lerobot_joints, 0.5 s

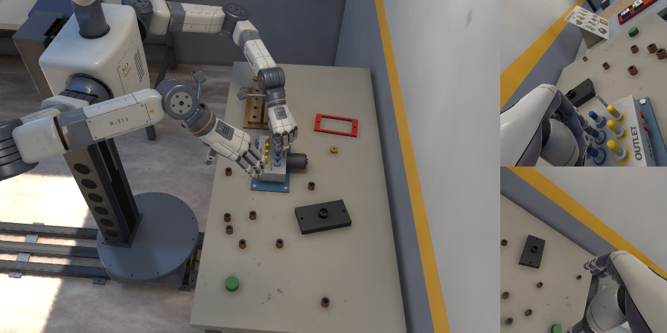R joints -8 122 26 116 102 -60 42, 485 -320 373, 0 0 -100, 100 0 0, 96, tips 15 -12 123, 21 106 124, 4 106 125, -13 107 122, -28 104 102. L joints 68 35 -81 97 78 -36 -7, 563 -12 94, 12 -25 -96, -40 87 -27, 0, tips 21 -44 80, 17 -47 124, 6 -44 74, -10 -40 66, -22 -39 59. Torso joints 721. Base. Camera 628 -946 1144, -11 63 -77, 99 17 0
{"right_j1.pos": -7.7, "right_j2.pos": 122.3, "right_j3.pos": 26.2, "right_j4.pos": 115.8, "right_j5.pos": 102.2, "right_j6.pos": -60.3, "right_j7.pos": 41.9, "right_grip.pos": 100, "right_thumb_x.pos": 14.9, "right_thumb_y.pos": -12.0, "right_thumb_z.pos": 123.1, "right_index_x.pos": 21.1, "right_index_y.pos": 105.6, "right_index_z.pos": 124.2, "right_middle_x.pos": 3.9, "right_middle_y.pos": 106.3, "right_middle_z.pos": 125.3, "right_ring_x.pos": -12.6, "right_ring_y.pos": 106.7, "right_ring_z.pos": 121.6, "right_little_x.pos": -28.1, "right_little_y.pos": 104.4, "right_little_z.pos": 102.2, "left_j1.pos": 68.2, "left_j2.pos": 34.9, "left_j3.pos": -81.0, "left_j4.pos": 96.7, "left_j5.pos": 77.7, "left_j6.pos": -35.7, "left_j7.pos": -7.4, "left_grip.pos": 0, "left_thumb_x.pos": 21.1, "left_thumb_y.pos": -43.8, "left_thumb_z.pos": 80.3, "left_index_x.pos": 17.3, "left_index_y.pos": -46.9, "left_index_z.pos": 124.1, "left_middle_x.pos": 6.1, "left_middle_y.pos": -43.7, "left_middle_z.pos": 74.3, "left_ring_x.pos": -9.9, "left_ring_y.pos": -40.3, "left_ring_z.pos": 66.2, "left_little_x.pos": -22.2, "left_little_y.pos": -39.0, "left_little_z.pos": 59.5, "t1.pos": 721.4, "forward.pos": 0.0, "left.pos": 0.0, "turn_left.pos": 0.0}

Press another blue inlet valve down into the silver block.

{"right_j1.pos": -7.8, "right_j2.pos": 122.4, "right_j3.pos": 26.2, "right_j4.pos": 115.7, "right_j5.pos": 102.2, "right_j6.pos": -60.3, "right_j7.pos": 41.8, "right_grip.pos": 100, "right_thumb_x.pos": 14.9, "right_thumb_y.pos": -12.0, "right_thumb_z.pos": 123.1, "right_index_x.pos": 21.1, "right_index_y.pos": 105.6, "right_index_z.pos": 124.3, "right_middle_x.pos": 3.9, "right_middle_y.pos": 106.3, "right_middle_z.pos": 125.3, "right_ring_x.pos": -12.6, "right_ring_y.pos": 106.7, "right_ring_z.pos": 121.6, "right_little_x.pos": -28.2, "right_little_y.pos": 104.3, "right_little_z.pos": 102.2, "left_j1.pos": 68.4, "left_j2.pos": 34.6, "left_j3.pos": -81.0, "left_j4.pos": 96.8, "left_j5.pos": 77.4, "left_j6.pos": -36.7, "left_j7.pos": -6.8, "left_grip.pos": 0, "left_thumb_x.pos": 21.1, "left_thumb_y.pos": -43.9, "left_thumb_z.pos": 80.4, "left_index_x.pos": 16.3, "left_index_y.pos": -51.5, "left_index_z.pos": 125.7, "left_middle_x.pos": 5.9, "left_middle_y.pos": -43.5, "left_middle_z.pos": 75.0, "left_ring_x.pos": -9.7, "left_ring_y.pos": -39.7, "left_ring_z.pos": 66.9, "left_little_x.pos": -22.2, "left_little_y.pos": -39.0, "left_little_z.pos": 59.4, "t1.pos": 721.2, "forward.pos": 0.1, "left.pos": 0.0, "turn_left.pos": 0.0}
